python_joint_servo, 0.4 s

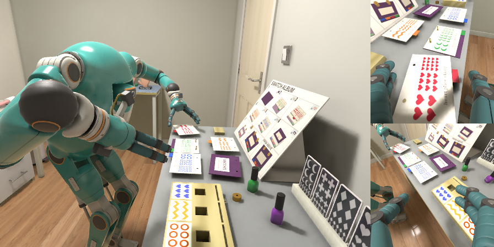R joints 29 62 32 87 -69 102 -150, 451 -421 177, 27 78 -56, 94 -33 -1, 83, tips 0 -51 145, 12 49 147, -12 49 147. L joints 9 78 -12 142 -121 30 -90, 374 169 54, 48 -66 -58, -83 -55 -7, 126, tips 0 75 146, 12 -74 147, -12 -74 147. Torso joints 420. Base. Camera 653 -847 388, -25 92 -31, 96 27 3
right.servo_j([0.498, 1.088, 0.556, 1.517, -1.211, 1.786, -2.614])
right.gripper.move(0.083)
right.move_thumb(0.000, -0.051, 0.145)
right.move_index(0.012, 0.049, 0.147)
right.move_middle(-0.012, 0.049, 0.147)
left.servo_j([0.165, 1.365, -0.215, 2.485, -2.118, 0.529, -1.573])
left.gripper.move(0.126)
left.move_thumb(0.000, 0.075, 0.146)
left.move_index(0.012, -0.074, 0.147)
left.move_middle(-0.012, -0.074, 0.147)
torso.move(0.420)
base.move(0.000, 0.000, 0.000)

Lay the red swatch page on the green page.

right.move_thumb(0.000, -0.051, 0.146)
left.servo_j([0.165, 1.356, -0.228, 2.474, -2.124, 0.524, -1.585])
left.move_thumb(0.000, 0.074, 0.146)
left.move_index(0.012, -0.073, 0.147)
left.move_middle(-0.012, -0.072, 0.147)
